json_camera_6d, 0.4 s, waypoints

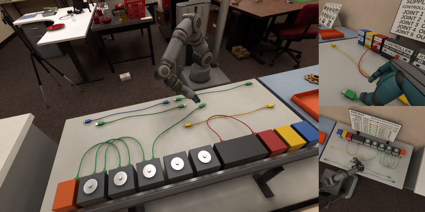R 182 -35 740, 56 32 76, 52 58 -63, 16, tips 13 20 104, 13 59 105, 5 37 62. Base. Camera 611, -9 -68 -72
{"arm": {"position": [0.182, -0.035, 0.740], "rotation": [0.643, -0.750, -0.155, 0.522, 0.577, -0.628], "gripper": 0.016, "thumb": [0.013, 0.020, 0.104], "index": [0.013, 0.059, 0.105], "middle": [0.005, 0.037, 0.062]}, "base": [0.000, 0.000, 0.000]}

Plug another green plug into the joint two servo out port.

{"arm": {"position": [0.181, -0.035, 0.740], "rotation": [0.641, -0.751, -0.156, 0.522, 0.576, -0.629], "gripper": 0.016, "thumb": [0.012, 0.020, 0.104], "index": [0.013, 0.059, 0.105], "middle": [0.005, 0.037, 0.062]}, "base": [0.000, 0.018, 0.000]}
